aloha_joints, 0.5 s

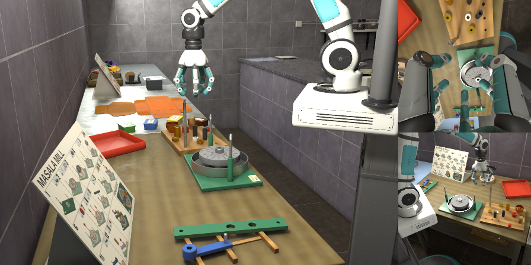R joints -6 16 110 0 54 -149, 542 51 1112, 0 0 -100, -90 43 0, 77, tips 0 -54 147, 44 -14 147, 24 34 147, -26 35 147, -42 -13 147. Torso joints 777. Base. Camera 12 1288 1375, 37 -88 -30, -93 -38 -1
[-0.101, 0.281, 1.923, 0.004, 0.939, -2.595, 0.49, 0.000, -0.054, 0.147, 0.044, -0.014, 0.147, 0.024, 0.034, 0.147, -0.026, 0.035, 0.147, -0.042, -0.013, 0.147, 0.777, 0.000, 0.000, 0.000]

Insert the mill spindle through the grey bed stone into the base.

[-0.019, 0.429, 1.743, 0.000, 0.969, -2.674, 0.29, 0.000, -0.033, 0.147, 0.028, -0.009, 0.147, 0.017, 0.023, 0.147, -0.017, 0.023, 0.147, -0.027, -0.009, 0.147, 0.777, 0.000, 0.000, 0.000]
